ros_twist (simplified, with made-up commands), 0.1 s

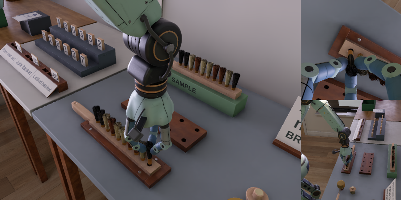R 362 -202 84, 0 0 -100, 43 90 0, 12, tips 0 -14 146, 13 7 146, -12 7 146. Base. Camera -11 -342 507, 75 28 -60, 36 -93 1

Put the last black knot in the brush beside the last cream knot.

twist: {linear: {x: -0.006, y: 0.007, z: -0.036}, angular: {x: 0.00, y: 0.00, z: 0.00}}
gripper: {position: 0.000}
thumb: {thumb_x: 0.000, thumb_y: 0.000, thumb_z: 0.000}
index: {index_x: 0.000, index_y: 0.000, index_z: 0.000}
middle: {middle_x: 0.000, middle_y: 0.000, middle_z: 0.000}
cmd_vel: {linear: {x: 0.000, y: 0.000}, angular: {z: 0.00}}
